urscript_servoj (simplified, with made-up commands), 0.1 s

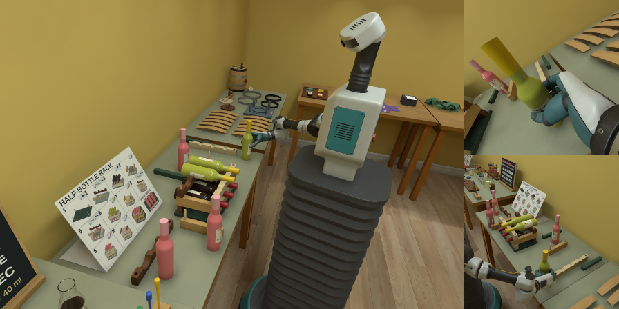R joints 24 38 43 111 -56 -21, 530 -403 98, 29 86 -43, 95 -32 0, 51, tips 16 14 124, 21 79 125, 4 80 125, -13 79 122, -28 76 109. Torso joints 441. Base. Camera -90 1071 902, 38 -79 -48, -88 -47 7
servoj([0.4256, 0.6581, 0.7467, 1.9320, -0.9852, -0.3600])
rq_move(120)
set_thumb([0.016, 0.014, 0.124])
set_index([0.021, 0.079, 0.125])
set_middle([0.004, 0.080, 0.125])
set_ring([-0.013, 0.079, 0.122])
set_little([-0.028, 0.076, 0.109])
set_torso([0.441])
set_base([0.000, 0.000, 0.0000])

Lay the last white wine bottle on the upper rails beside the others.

servoj([0.4150, 0.6633, 0.7690, 1.9313, -0.9796, -0.3432])
rq_move(160)
set_thumb([0.017, 0.049, 0.115])
set_index([0.020, 0.060, 0.122])
set_middle([0.004, 0.068, 0.123])
set_ring([-0.013, 0.074, 0.121])
set_little([-0.028, 0.075, 0.109])
set_base([0.000, 0.000, 0.0001])
